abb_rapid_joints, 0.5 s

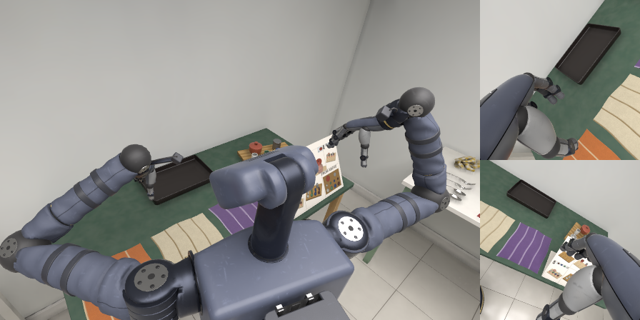R joints 107 87 -35 116 -58 115 -146, 262 -360 1323, -7 13 -99, 97 25 -3, 96, tips 15 -12 123, 21 106 124, 4 106 125, -13 107 122, -28 104 102. L joints 81 54 -52 128 70 -101 59, 462 200 1153, 0 0 -100, -100 8 0, 64, tips 15 -7 124, 23 -86 126, 6 -86 125, -10 -40 66, -21 -39 59. Torso joints 722. Base. Camera -226 199 1760, 74 -32 -59, -35 -93 7
T_ROB_R: MoveAbsJ [106.8,86.9,-35.0,116.3,-58.2,115.4,-145.7], vmax, fine, tool0;
T_ROB_R: g_MoveTo 96.0;
T_ROB_R: Set_thumb [15.0,-12.1,123.1];
T_ROB_R: Set_index [21.1,105.7,124.2];
T_ROB_R: Set_middle [4.0,106.3,125.3];
T_ROB_R: Set_ring [-12.5,106.7,121.6];
T_ROB_R: Set_little [-28.1,104.4,102.2];
T_ROB_L: MoveAbsJ [81.3,54.5,-52.3,128.5,70.4,-100.9,59.3], vmax, fine, tool0;
T_ROB_L: g_MoveTo 63.8;
T_ROB_L: Set_thumb [14.6,-7.4,124.2];
T_ROB_L: Set_index [23.5,-86.3,125.7];
T_ROB_L: Set_middle [6.4,-86.2,125.4];
T_ROB_L: Set_ring [-9.9,-40.4,65.9];
T_ROB_L: Set_little [-21.4,-39.0,59.2];
Set_torso [721.8];
Set_base [0.0,0.0,0.0];

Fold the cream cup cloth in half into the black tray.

T_ROB_R: MoveAbsJ [106.7,87.1,-34.9,116.3,-58.1,115.4,-145.9], vmax, fine, tool0;
T_ROB_R: Set_thumb [14.9,-12.0,123.1];
T_ROB_R: Set_index [21.1,105.6,124.3];
T_ROB_L: MoveAbsJ [81.3,54.2,-52.4,128.4,70.3,-101.0,59.4], vmax, fine, tool0;
T_ROB_L: g_MoveTo 63.7;
T_ROB_L: Set_thumb [14.7,-7.2,124.2];
T_ROB_L: Set_middle [6.3,-86.4,125.4];
T_ROB_L: Set_ring [-10.0,-40.5,65.9];
T_ROB_L: Set_little [-20.8,-38.9,58.8];
Set_base [-10.4,-0.8,9.9];
